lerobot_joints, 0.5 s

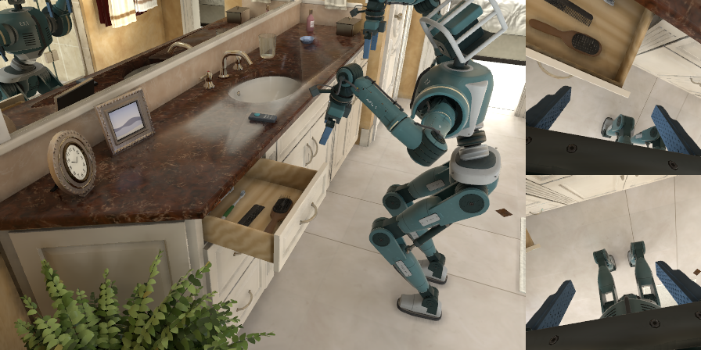R joints 151 9 -110 78 -31 97 -117, 352 1 431, 0 0 -100, 0 -100 0, 110. L joints 41 94 -9 107 102 -101 30, 368 459 295, 30 -8 -95, 19 -97 14, 110. Torso joints 250. Camera 14 1683 925, 36 -76 -54, -90 -43 0
{"right_j1.pos": 150.7, "right_j2.pos": 8.5, "right_j3.pos": -110.0, "right_j4.pos": 78.4, "right_j5.pos": -30.5, "right_j6.pos": 97.3, "right_j7.pos": -117.4, "right_grip.pos": 100, "left_j1.pos": 40.8, "left_j2.pos": 94.0, "left_j3.pos": -9.4, "left_j4.pos": 106.8, "left_j5.pos": 101.9, "left_j6.pos": -101.1, "left_j7.pos": 30.3, "left_grip.pos": 100, "t1.pos": 249.5}

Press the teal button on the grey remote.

{"right_j1.pos": 150.7, "right_j2.pos": 8.6, "right_j3.pos": -110.1, "right_j4.pos": 78.6, "right_j5.pos": -30.6, "right_j6.pos": 97.2, "right_j7.pos": -117.3, "right_grip.pos": 100, "left_j1.pos": 56.2, "left_j2.pos": 84.6, "left_j3.pos": -19.8, "left_j4.pos": 113.2, "left_j5.pos": 95.2, "left_j6.pos": -100.8, "left_j7.pos": 35.2, "left_grip.pos": 100, "t1.pos": 250.7}
